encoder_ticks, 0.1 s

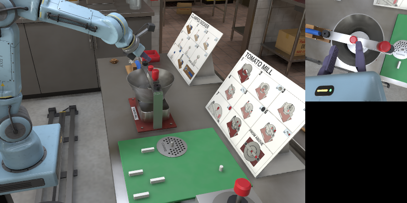R joints -19 5 -22 106 28 39 120, 571 42 265, 65 28 -71, 39 -92 0, 42. Torso joints 444. Base. Camera 381 -883 660, 19 83 -53, 98 -22 0
1837,2101,1800,3252,2361,2489,3408,42,444,0,0,2048

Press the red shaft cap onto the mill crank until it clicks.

1832,2058,1791,3220,2269,2559,3459,46,444,0,0,2048
